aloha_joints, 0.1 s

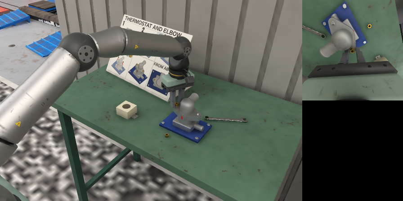R joints 4 56 -17 55 15 71 99, 710 -134 96, 0 0 -100, -88 47 0, 22. Torso joints 527. Base. Camera -43 -569 704, 66 49 -57, 59 -81 0
[0.062, 0.973, -0.302, 0.960, 0.262, 1.243, 1.734, 0.20, 0.527, 0.000, 0.000, 0.000]

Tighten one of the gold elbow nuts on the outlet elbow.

[0.098, 0.964, -0.218, 0.963, 0.188, 1.233, 1.343, 0.24, 0.527, 0.000, 0.000, 0.000]
